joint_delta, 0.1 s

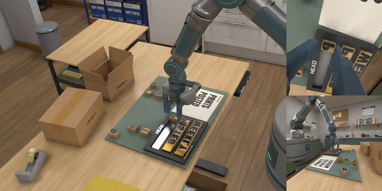R joints 17 46 108 0 25 -90, 528 -156 59, 1 0 -100, -95 30 0, 40. Torso joints 253. Base. Camera 362 856 982, 23 -75 -62, -97 -21 -10

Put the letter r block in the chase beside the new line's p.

R523514449500539478500 B500500500
